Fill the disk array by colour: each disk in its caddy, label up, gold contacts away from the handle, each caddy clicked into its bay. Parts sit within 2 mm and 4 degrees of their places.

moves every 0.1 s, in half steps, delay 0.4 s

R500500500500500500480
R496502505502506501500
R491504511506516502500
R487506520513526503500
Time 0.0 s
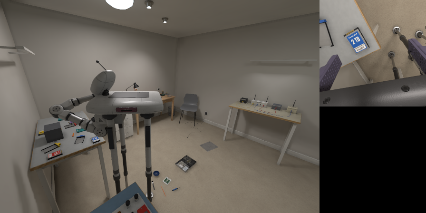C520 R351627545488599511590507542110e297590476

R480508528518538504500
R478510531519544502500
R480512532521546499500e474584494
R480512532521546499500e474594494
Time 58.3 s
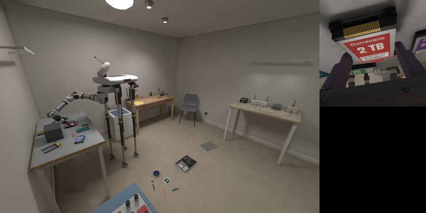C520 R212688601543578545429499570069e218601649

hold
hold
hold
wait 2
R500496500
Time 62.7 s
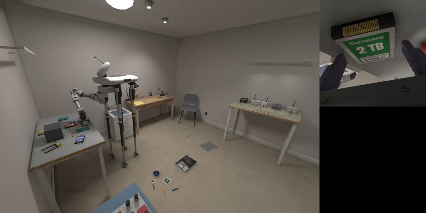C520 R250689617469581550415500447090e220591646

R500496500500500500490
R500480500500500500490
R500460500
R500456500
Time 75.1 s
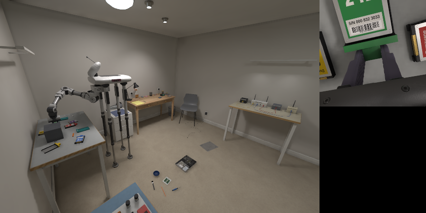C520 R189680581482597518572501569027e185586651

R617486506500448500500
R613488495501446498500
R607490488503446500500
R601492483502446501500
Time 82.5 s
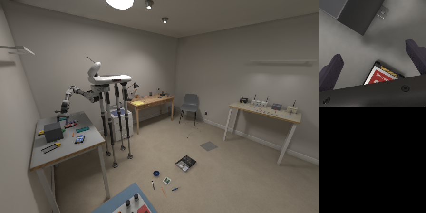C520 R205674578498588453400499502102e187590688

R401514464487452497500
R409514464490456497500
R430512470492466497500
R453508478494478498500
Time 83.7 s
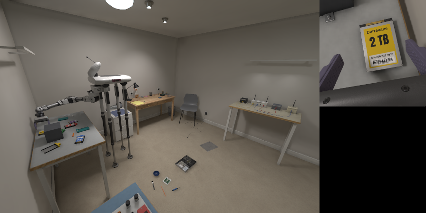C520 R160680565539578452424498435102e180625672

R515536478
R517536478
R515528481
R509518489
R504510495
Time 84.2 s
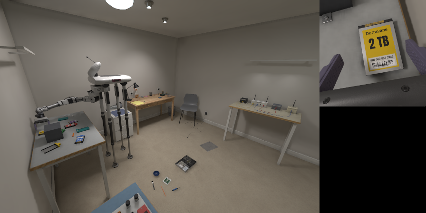C520 R161683563539578452423498436102e180627671

hold
hold
hold
R500498500501500498460
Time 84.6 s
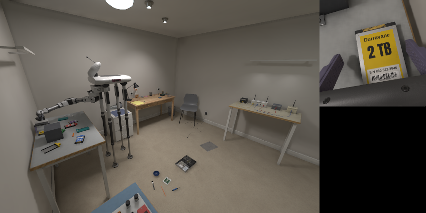C520 R164689559539578452423498436102e181630668

R500498500501500498460
R498500499500500500460
hold
R500500500500500500460
R502500501500500500460
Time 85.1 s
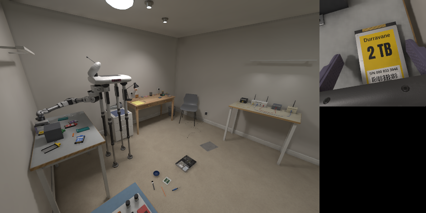C520 R164690559539578452423499436102e181630668

R502500501500500500490
R500500500500500500490
R500488500500500500490
R500464500
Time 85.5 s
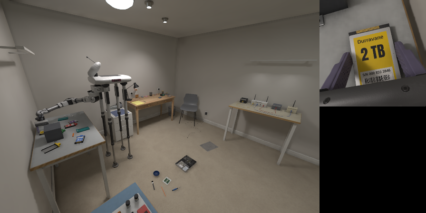C520 R164690559539578452423499436070e181630668

R505430504
R513400510
R518384516
R521380519
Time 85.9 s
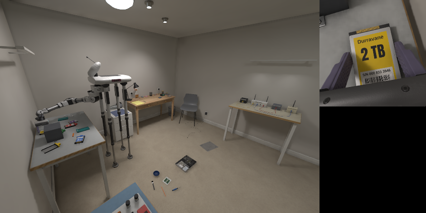C520 R164688559539579452423499436069e181630668

R531384512500502500500
R543390501500508500500
R560404479500518500500
R573424456500526500500e509430502
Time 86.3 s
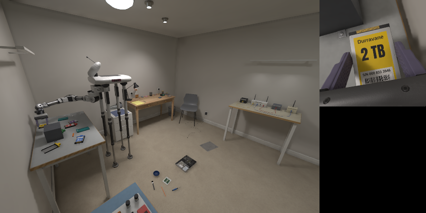C520 R167666561538579452423498436069e180620673

R584446439498532499500e510426487
R588462432498536499500
R588474427500536500500
R588484424500538500500e516432438
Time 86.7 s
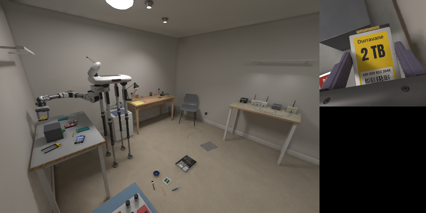C520 R178644559533579448417498444069e181606678

R588492422500538500500e507468427
R585496422498538499500e501500412
R583500421498540499500e501518399
R585504419500540500500e511514383
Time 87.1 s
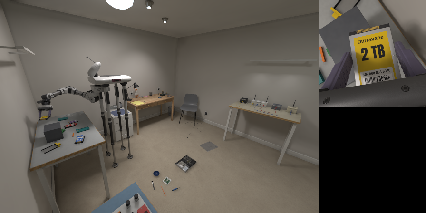C520 R197636544518579441405498468069e184588671

R583512418500540500500e522518372
R580520418500540500500e538512369
R575534419498540499500
R568546421500538500500
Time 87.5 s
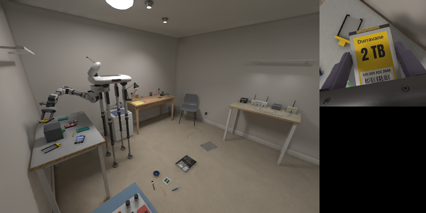C520 R216636527501578437400498496069e185585652

R558562424500534500500
R546580429500530500500
R530594440500524500500
R514606450500518500500
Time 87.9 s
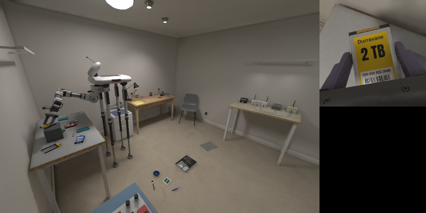C520 R233642509483577439403498525069e193587624

R500608462500512500500
R490602474
R485582483
R486556492
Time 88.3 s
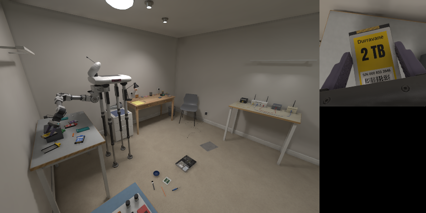C520 R243659494471577443410498543069e206595601

R490530497
R494514501
hold
hold
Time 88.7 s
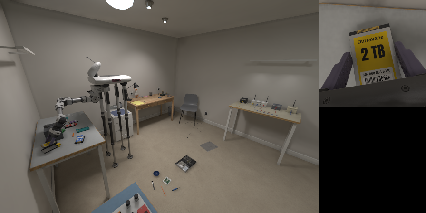C520 R242678488469577444412498547069e211608594

hold
hold
R500508500500502500500
R502518501
R502522501
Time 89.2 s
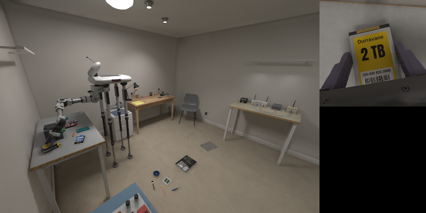C520 R241681488469577444412498547069e211611594

R500518500
R500516500
R500514500
R500510500
R499506502
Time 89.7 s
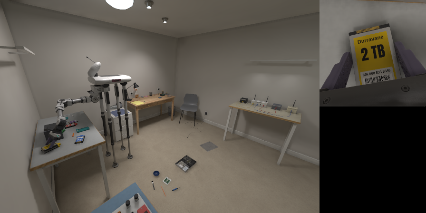C520 R241684488469577445412498547069e212613593

hold
hold
R500500500
hold
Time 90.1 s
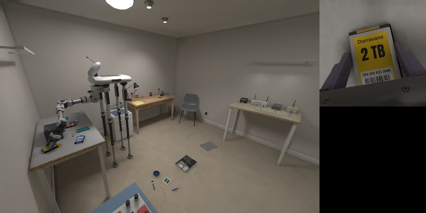C520 R241688488469577445412498547069e212615593

R500500500500500500523
hold
hold
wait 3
R502500501
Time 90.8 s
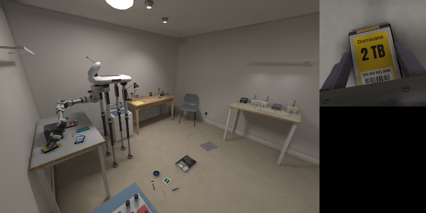C520 R241688488469577444412499547069e212615593

R509498515
R518494532499500502500
R527496550496500502500
R534502557496500502500e483490515
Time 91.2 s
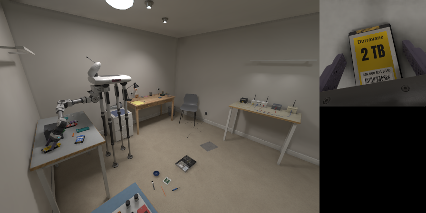C520 R241688488469577444412498547092e212615593

R530510552496500502500e490492510
R525514543
R516514531499500502500
R511506519
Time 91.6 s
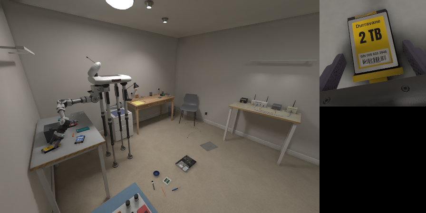C520 R245687496468576443412499547092e210614595

R507506511
hold
hold
hold
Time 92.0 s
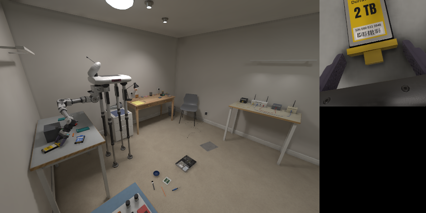C520 R250690505467574441412499547092e208613597

R500498500500500500460
R500498500500500500460
R500500500500500500460
hold
R500500500500500500460
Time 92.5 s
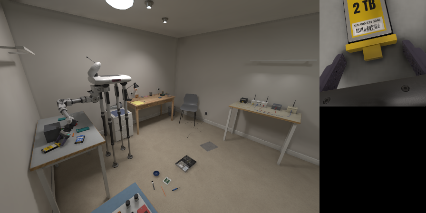C520 R251690505468574441412499547092e207614597

R500500500500500500460
R500500500500500500460
R500500500500500500460
R500500500500500500460
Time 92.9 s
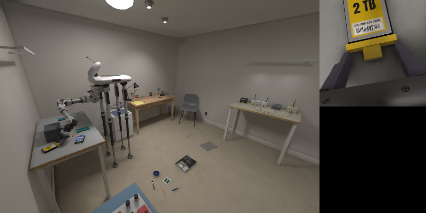C520 R251690505468574441412499547063e207614597

R500500500500500500463
hold
hold
R500490500
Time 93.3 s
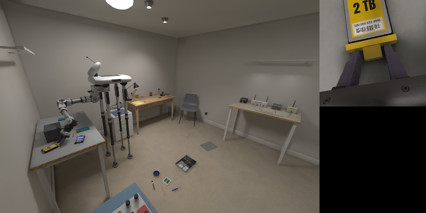C520 R251690505468574441412499547030e207614597

R500470500
R502442501
R508416506
R516402512
R519400518e503436510
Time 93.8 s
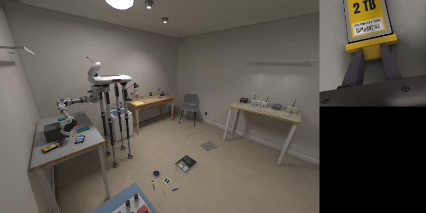C520 R251689505468575442412499547027e207613597

R522402520
R525402520
R523410519
R520420516
